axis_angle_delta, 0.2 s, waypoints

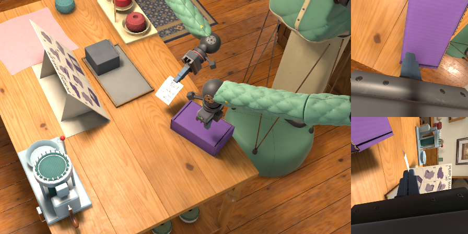R 685 -87 144, 92 16 -37, 36 5 93, 0. L 722 153 138, 0 0 -100, -97 -23 0, 0. Base. Camera 1531 852 1641, -40 -43 -81, -79 61 6

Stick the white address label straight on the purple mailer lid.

right position: -0.9 6.8 -0.2; rotation: 0.06 -0.67 0.74 4.1; gripper: 0.0
left position: 0.0 0.0 0.0; rotation: 0.69 -0.72 -0.07 0.1
base: 0.0 0.0 0.0
